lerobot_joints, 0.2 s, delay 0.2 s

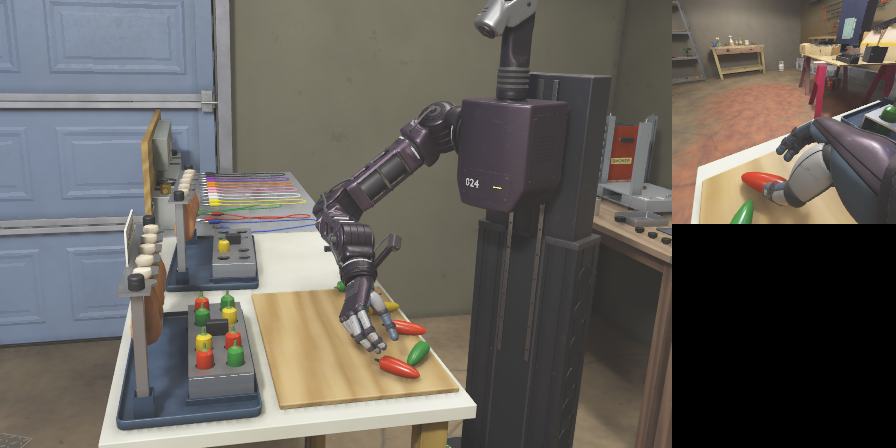R joints 50 23 -66 92 49 -43 61, 519 101 67, -17 64 -75, 97 25 0, 35, tips 13 15 105, 20 63 106, 5 63 106, -8 33 56, -18 33 50. Torso joints 652. Base. Camera 1250 766 535, -65 -71 -27, -74 67 2
{"j1.pos": 49.6, "j2.pos": 22.6, "j3.pos": -65.6, "j4.pos": 92.2, "j5.pos": 49.0, "j6.pos": -43.5, "j7.pos": 61.1, "grip.pos": 43, "thumb_x.pos": 12.6, "thumb_y.pos": 15.1, "thumb_z.pos": 104.6, "index_x.pos": 19.6, "index_y.pos": 62.7, "index_z.pos": 105.5, "middle_x.pos": 5.3, "middle_y.pos": 62.8, "middle_z.pos": 105.6, "ring_x.pos": -8.0, "ring_y.pos": 33.4, "ring_z.pos": 55.8, "little_x.pos": -17.5, "little_y.pos": 32.6, "little_z.pos": 49.8, "t1.pos": 651.9, "forward.pos": 0.0, "left.pos": 0.0, "turn_left.pos": 0.0}

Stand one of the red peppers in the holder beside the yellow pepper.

{"j1.pos": 48.3, "j2.pos": 22.3, "j3.pos": -66.3, "j4.pos": 90.1, "j5.pos": 49.4, "j6.pos": -40.9, "j7.pos": 58.9, "grip.pos": 44, "thumb_x.pos": 12.8, "thumb_y.pos": 14.8, "thumb_z.pos": 104.6, "index_x.pos": 19.6, "index_y.pos": 63.5, "index_z.pos": 105.9, "middle_x.pos": 5.3, "middle_y.pos": 62.7, "middle_z.pos": 105.7, "ring_x.pos": -8.0, "ring_y.pos": 33.4, "ring_z.pos": 55.8, "little_x.pos": -18.2, "little_y.pos": 32.6, "little_z.pos": 49.2, "t1.pos": 651.9, "forward.pos": 0.0, "left.pos": 0.0, "turn_left.pos": 0.0}
